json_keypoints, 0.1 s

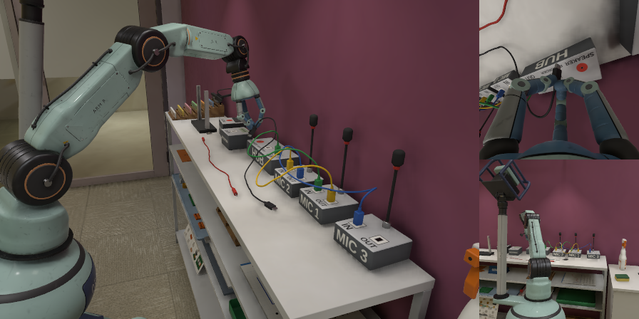R 561 270 131, 20 -18 -96, 83 55 7, 2, tips 0 -12 145, -1 0 139, -10 10 146. Base. Camera 174 -781 424, 29 89 -35, 95 -31 0
{"arm": {"points": [537.1, 291.7, 246.1, 551.6, 263.5, 129.9, 570.2, 275.7, 131.4], "thumb": [0.0, -12.4, 144.6], "index": [-0.9, 0.3, 138.6], "middle": [-9.6, 10.5, 145.6]}, "base": [0.0, 0.0, 0.000]}

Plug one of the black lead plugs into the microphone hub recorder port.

{"arm": {"points": [539.3, 299.0, 236.2, 559.5, 254.1, 126.4, 576.7, 264.3, 127.2], "thumb": [0.0, -1.9, 139.6], "index": [-2.4, -1.3, 137.2], "middle": [3.5, -2.2, 135.7]}, "base": [0.1, 0.0, 0.000]}
